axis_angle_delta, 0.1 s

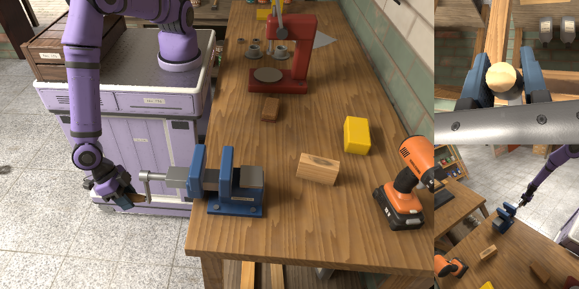R 192 -739 850, 48 -17 -86, 0 98 -20, 30. Camera 526 -1232 1584, -9 71 -69, 99 10 -2

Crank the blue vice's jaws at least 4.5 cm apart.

position: 0.0 -6.3 4.4; rotation: 0.47 0.80 -0.38 0.4; gripper: 2.5
